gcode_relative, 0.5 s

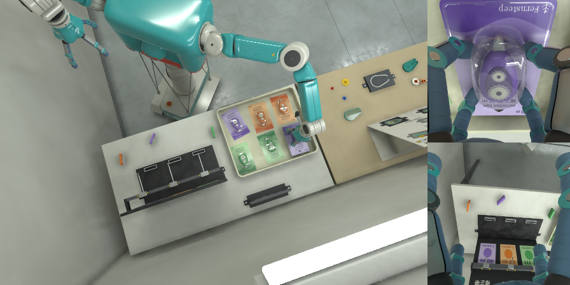R 332 -69 497, 0 0 -100, 0 100 0, 126, tips 0 -73 123, 72 0 123, 0 72 123, -72 0 123. L 224 769 37, 1 1 -100, -99 11 -1, 61, tips 0 37 123, 37 0 123, 0 -37 122, -37 0 123. Base. Camera 568 465 1201, -14 -5 -99, -37 93 0

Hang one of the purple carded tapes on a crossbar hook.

T2 G91 G1 X10.8 Y-33.3 Z44.1 A-2.9 B3.1 C0.9 S46.3
T2 M100 (thumb) 0.0 2.2 1.3
T2 M100 (index) 2.1 0.0 1.2
T2 M100 (middle) 0.0 -1.0 0.5
T2 M100 (ring) -2.1 0.0 1.1
